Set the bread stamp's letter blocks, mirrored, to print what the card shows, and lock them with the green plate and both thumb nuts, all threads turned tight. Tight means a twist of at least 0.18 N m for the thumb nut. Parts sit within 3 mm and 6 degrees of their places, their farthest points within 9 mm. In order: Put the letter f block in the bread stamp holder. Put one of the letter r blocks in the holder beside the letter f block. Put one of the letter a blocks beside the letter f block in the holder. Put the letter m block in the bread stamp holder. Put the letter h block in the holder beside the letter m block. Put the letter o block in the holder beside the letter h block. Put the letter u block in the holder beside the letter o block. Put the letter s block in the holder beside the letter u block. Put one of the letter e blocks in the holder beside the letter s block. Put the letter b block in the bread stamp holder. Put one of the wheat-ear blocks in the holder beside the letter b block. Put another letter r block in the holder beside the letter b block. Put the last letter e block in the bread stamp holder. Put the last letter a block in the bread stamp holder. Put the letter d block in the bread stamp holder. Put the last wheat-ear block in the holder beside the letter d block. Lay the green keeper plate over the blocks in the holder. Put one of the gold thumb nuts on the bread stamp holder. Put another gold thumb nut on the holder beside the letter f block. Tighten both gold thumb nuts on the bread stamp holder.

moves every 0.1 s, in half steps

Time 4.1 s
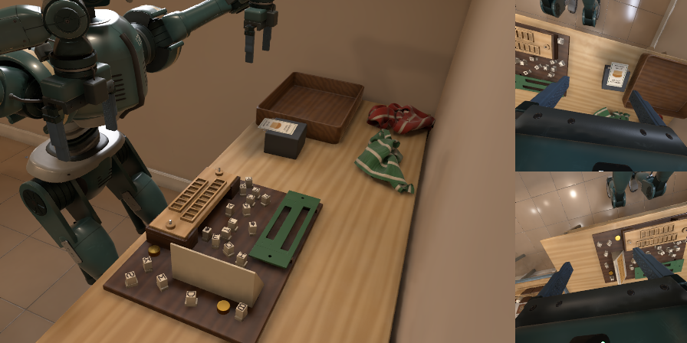C534 R435597412500600501538500592110e367561385 L509597541500600499537501593110e490573606

hold
R502500498502502500500
R501500494504506497500
R502500488505510495500
R503498481507514495500e488516498
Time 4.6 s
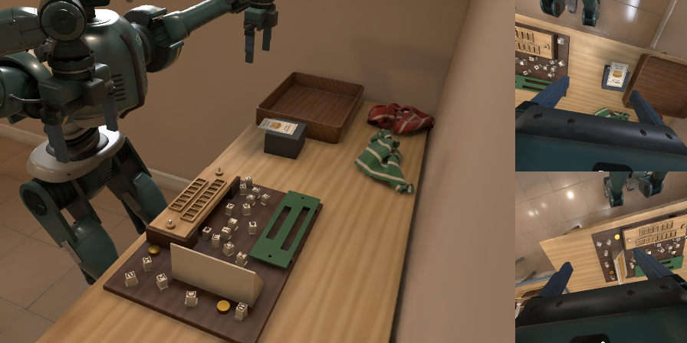C534 R435597410501600503542497591110e366564385 L509597541500600499537501593110e490573606

R505500477511520492500e484516500
R506500475513522492500e483524496
R508502469515524492500e487534492
R511506464519528491500e486542490
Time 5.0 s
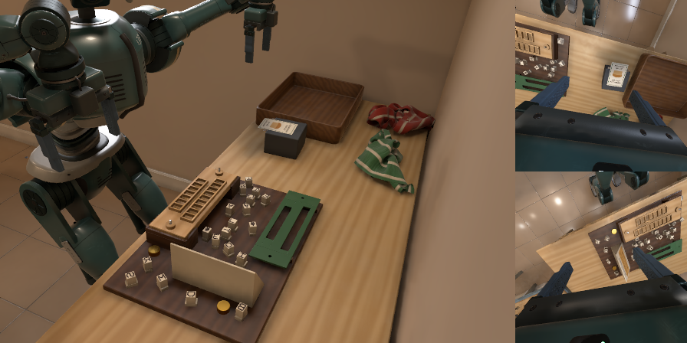C534 R436597404508599512556485582110e363569384 L509597541500600499537501593110e490573606

R513510462521530491500e486546490
R515512462523532491500e492550489
R519516461525532492500e496554488
R523524460527532494500e502558488
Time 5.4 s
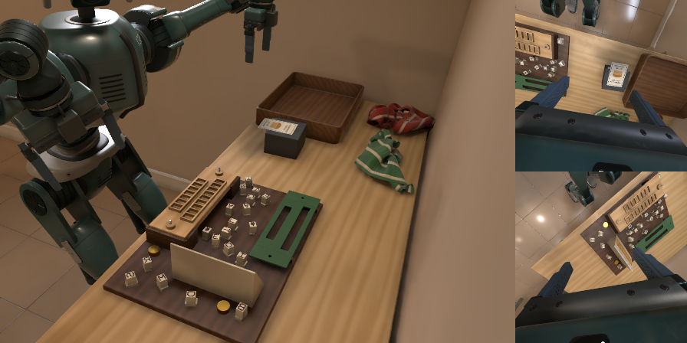C534 R440599396519594526572468562110e361580381 L509597541500600499537501593110e490573606

R527530462528530496500e508560487
R534532467528528498500e518556487
R542536472530528500500e526558486
R549542477529526502500e540564484
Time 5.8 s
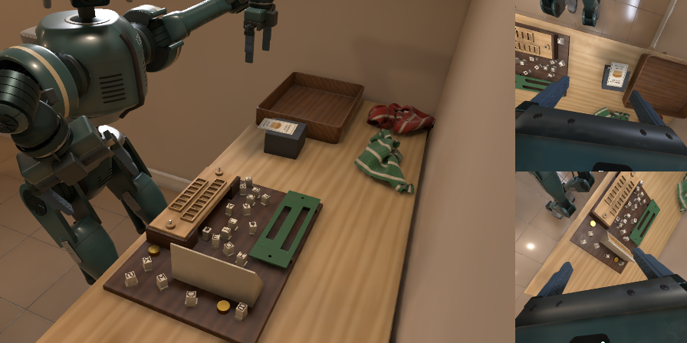C534 R445605389528587540581457539110e365593378 L509597541500600499537501593110e490572606

R556542484527522506500e548550485
R565542491525520508500e557534486
R568540498522518513500e561528489
R572540506518514516500e568526492
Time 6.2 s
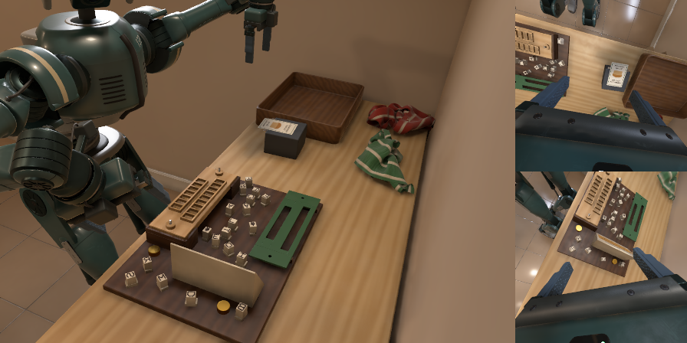C534 R460616385531579554589457513110e378602376 L509597541500600499537501593110e490573606

R574538511514512516500e574512493
R577534517509512519500e576506497
R576528519503512520500e577494499
R574524520499510520500e577486503
